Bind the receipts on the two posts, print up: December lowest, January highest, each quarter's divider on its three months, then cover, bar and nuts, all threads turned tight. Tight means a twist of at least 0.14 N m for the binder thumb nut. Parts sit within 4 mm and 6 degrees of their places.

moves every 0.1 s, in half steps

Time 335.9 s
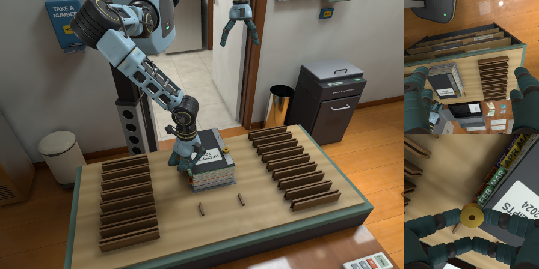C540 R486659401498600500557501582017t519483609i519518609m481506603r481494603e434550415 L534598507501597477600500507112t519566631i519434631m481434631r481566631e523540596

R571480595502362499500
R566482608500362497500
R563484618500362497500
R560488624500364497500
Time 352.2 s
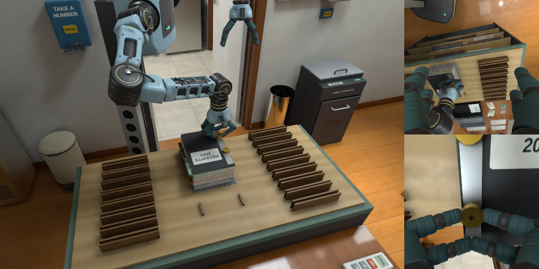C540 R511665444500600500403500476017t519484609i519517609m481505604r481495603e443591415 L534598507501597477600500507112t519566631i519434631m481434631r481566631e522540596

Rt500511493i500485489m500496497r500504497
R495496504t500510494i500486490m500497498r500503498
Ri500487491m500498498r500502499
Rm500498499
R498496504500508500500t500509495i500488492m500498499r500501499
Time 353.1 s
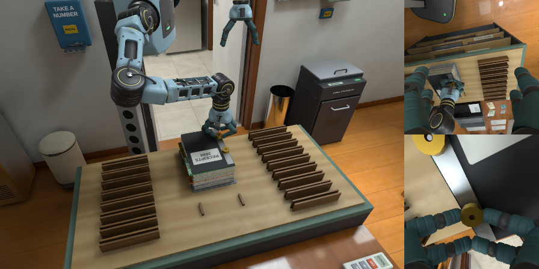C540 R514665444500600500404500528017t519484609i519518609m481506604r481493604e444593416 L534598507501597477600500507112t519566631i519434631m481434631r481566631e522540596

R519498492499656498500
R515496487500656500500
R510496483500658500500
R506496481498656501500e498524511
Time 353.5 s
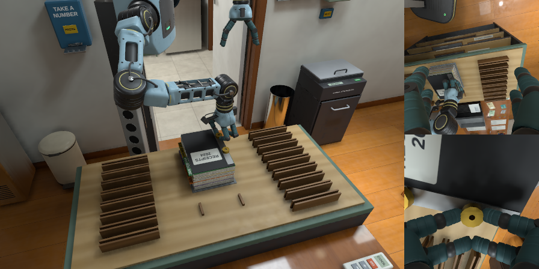C540 R516665441500600500461499592017t519484609i519518609m481506604r481493604e445596417 L534598507501597477600500507112t519566631i519434631m481434631r481566631e522540596

R502498479498656501500
R498496480498656501500
R490496480500658500500
R487496482500656500500
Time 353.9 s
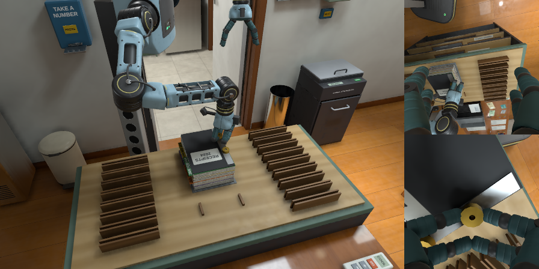C540 R516665437499600501547500588017t519484609i519518609m481506604r481493604e443599418 L534598507501597477600500507112t519566631i519434631m481434631r481566631e523540596

R482496486500656500500
R479496491500654500500
R475496493498654501500
R474496499498654501500
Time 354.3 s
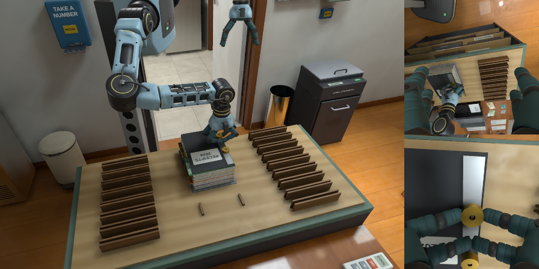C540 R513665435500600501598500520017t519484609i519518609m481506604r481493604e439599418 L534598507501597477600500507112t519566631i519434631m481434631r481566631e523540596

R475496503500656500500
R477496509500656500500e473524514
R478496514500656500500e474534519
R480496517500654500500t500508496i500489493r500501500e477544526
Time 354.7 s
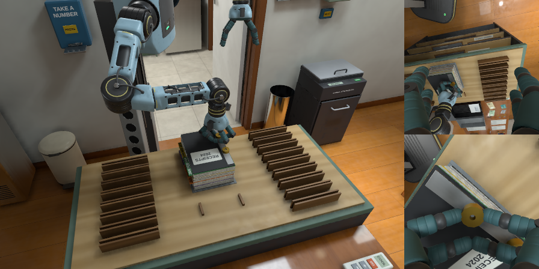C540 R509665436500600501584500445017t519484610i519518609m481506604r481493604e435602420 L534598507501597477600500507112t519566631i519434631m481434631r481566631e523540596

R484496522500654500500e482548530
R488496524500654500500m500499500
R493496525500656500500t500507495
R499496526500656500500t500505497i500492495m500500499r500500499
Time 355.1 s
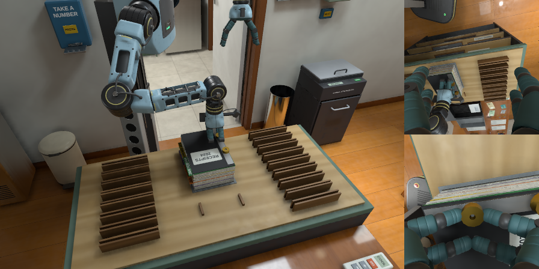C540 R508665440501600500500500400018t519484610i519518609m481507605r481493605e432611426 L534598507501597477600500507112t519566631i519434631m481434631r481566631e522540596

R503498525500654500500t500502499i500497499m500500499r500500499
R506498523500646500500t500499500i500501500m500501500r500499500
R504498516500602500500t500497499i500503499m500503500r500497500
R500498507498546501500t500495499i500505499m500505500r500495500
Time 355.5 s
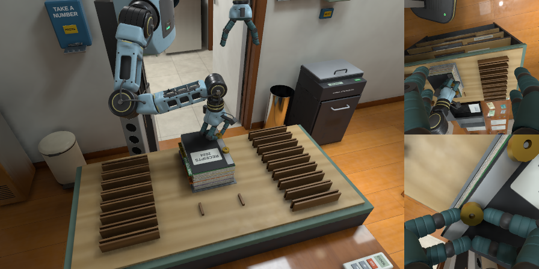C540 R509665443500600500432501427023t519481610i519521610m481508605r481491605e433621435 L534598507501597477600500507112t519566631i519434631m481434631r481566631e522540596

R495498496498468501500t500492499i500508501m500513503r500487503
R492498489500406500500i500505500m500513503r500487503
R490498483500366500500t500498500i500501500m500511504r500489504
R492498481500352500500i500498499e494430440
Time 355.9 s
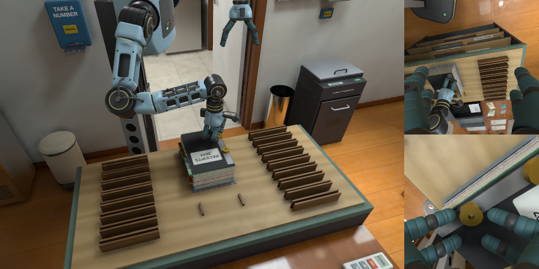C540 R508665441500600500475500403034t519475610i519525610m481521608r481479608e432617431 L534598507501597477600500507112t519566631i519434631m481434631r481566631e522540596

R496498481500348500500
R502498479500348500500
R506498478500348500500m500501500
R512498482502346499500r500499500
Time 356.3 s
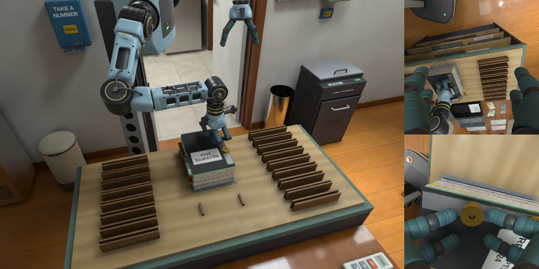C540 R508665437500600500549500413031t519476610i519524609m481523609r481477609e433606422 L534598507501597477600500507112t519566631i519434631m481434631r481566631e522540596

R517498486502346499500
R519498489500346500500
R521498495500348500500
R520498500500348500500
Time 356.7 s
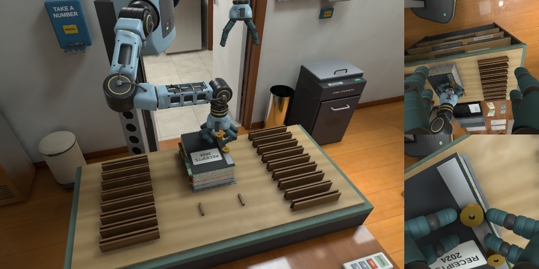C540 R511665435500600500598500483031t519476610i519524609m481523609r481476609e437600419 L534598507501597477600500507112t519566631i519434631m481434631r481566631e522540596

R522496506500346500500
R520498510500346500500
R519498516500346500500
R516498518500346500500
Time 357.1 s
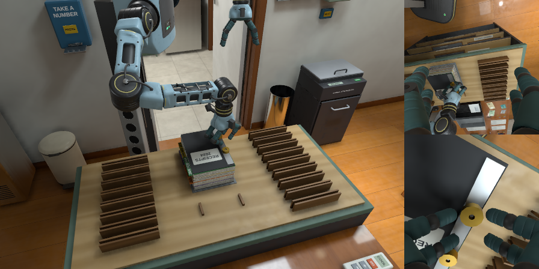C540 R515665436499600500569500573031t519476610i519524609m481523609r481476609e441599418 L534598507501597477600500507112t519566631i519434631m481434631r481566631e522540596

R512498523500346500500
R506498525500346500500
R500498527500348500500
R494498526500348500500
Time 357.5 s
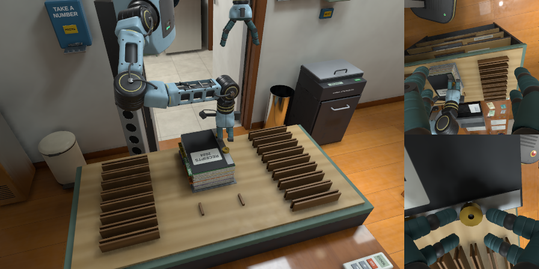C540 R517665440499600500488500599031t519476610i519524609m481523609r481476609e444598418 L534598507501597477600500507112t519566631i519434631m481434631r481566631e522540596

R490498524500348500500
R486498522500346500500
R481498518500346500500
R479498515500346500500
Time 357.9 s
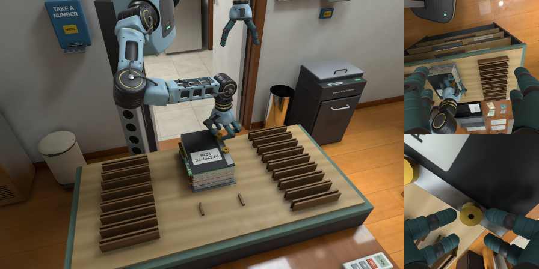C540 R515665443500600499416500554031t519476610i519524609m481523609r481476609e445595417 L534598507501597477600500507112t519566631i519434631m481434631r481566631e522540596

R475498510500346500500
R475498506500354500500t500507499i500494500m500494500r500506500
R480498502500394500500t500503499i500497499m500497499r500503499
R488498501500440500500t500508495i500489494m500489494r500511494
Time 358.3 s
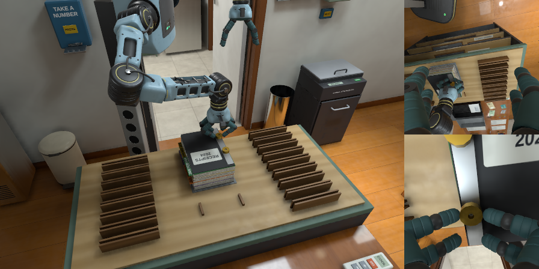C540 R511665444500600499402500482024t519480609i519520609m481520609r481480608e443591415 L534598507501597477600500507112t519566631i519434631m481434631r481566631e522540596

R494498502500476500500t500505500i500495500m500495500r500505500
Rt500499501
Ri500502502m500498503r500502503
Rt500504498i500494497m500496499r500504499
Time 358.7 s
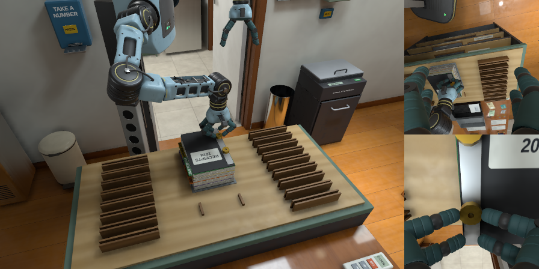C540 R511665444500600499403500475022t519480609i519518609m481515609r481485608e443590415 L534598507501597477600500507112t519566631i519434631m481434631r481566631e522540596

R500500503t500512492i500485489m500487490r500513490
R500500503t500517487i500478481m500481482r500519482
R502498503500526500500t500516487i500478480
R510498503500574500500t500516488i500477480m500489492r500511492
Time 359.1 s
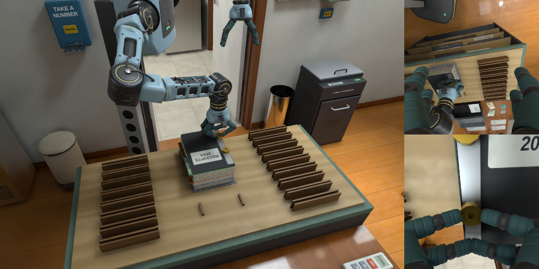C540 R511665444500600499402500482016t519483607i519516608m481505600r481495600e443590415 L534598507501597477600500507112t519566631i519434631m481434631r481566631e522540596

R516498501500618500500t500515489i500478482m500491495r500509495
R520498498500644500500t500515490i500479483m500492496r500508496
R520498493500652500500
R518498487499654498500t500514491i500480484
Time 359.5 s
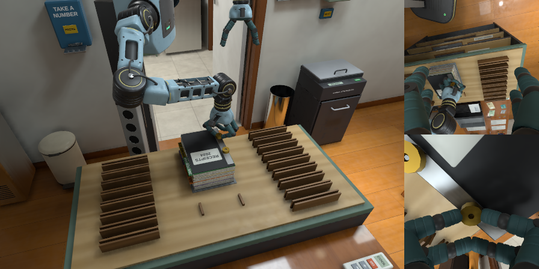C540 R515665443499600500418499558016t519483608i519516608m481505603r481495603e445594416 L534598507501597477600500507112t519566631i519434631m481434631r481566631e522540596

R513498483499654498500t500513491i500481485m500493494r500507494
R509498481499654498500t500513492i500482486m500494495r500506495e497524510
R504498478500656500500t500512493i500482487r500506496
R498498477500656500500m500494496
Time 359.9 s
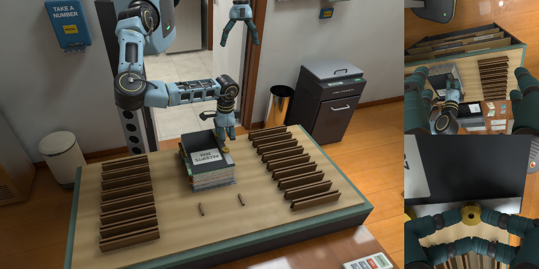C540 R517665440499600500493500600017t519483608i519517608m481505603r481494603e444598418 L534598507501597477600500507112t519566631i519434631m481434631r481566631e522540596

R492498479500656500500i500483487m500495496r500505496
R488498479500654500500i500483487r500505496
R483498483500654500500t500511494i500483488m500495497r500505497
R479498488500654500500i500484488m500496497r500504497
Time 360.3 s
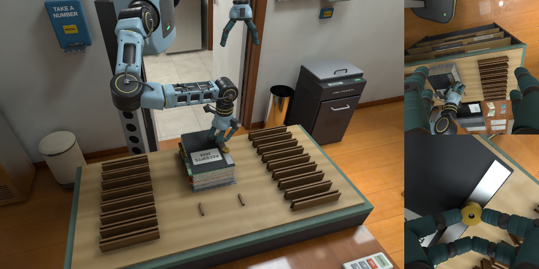C540 R515665436499600501573500568017t519483609i519517609m481505604r481494604e442599418 L534598507501597477600500507112t519566631i519434631m481434631r481566631e522540596

R474498492498654501500
R473498497498654501500t500510494i500484489
R472498503500654500500i500485489m500497497r500503497
R473498507499654498500t500509494i500485490m500497498r500503498
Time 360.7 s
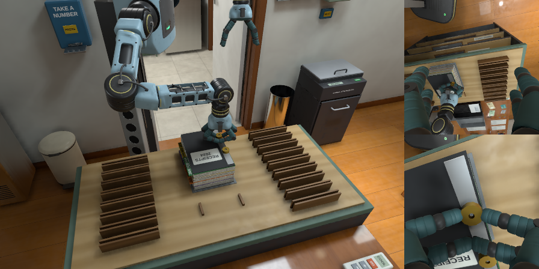C540 R511665435500600501599500487017t519483609i519517609m481506604r481494604e438599418 L534598507501597477600500507112t519566631i519434631m481434631r481566631e522540596

R475498513499654498500e473524514
R478498518500654500500
R481498521500654500500m500497498r500503498
R486498525500654500500t500509495i500486490
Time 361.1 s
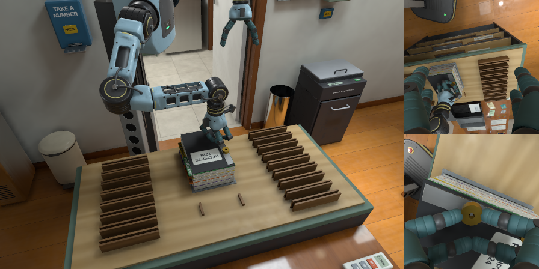C540 R508665437500600501562500421017t519483609i519517609m481506604r481494604e433603421 L534598507501597477600500507112t519566631i519434631m481434631r481566631e522540596

R490498527500654500500
R495498528500656500500
R502498526500656500500t500505497i500492495m500499499r500501499
R506498525498656501500t500500499i500501500m500500499r500500499
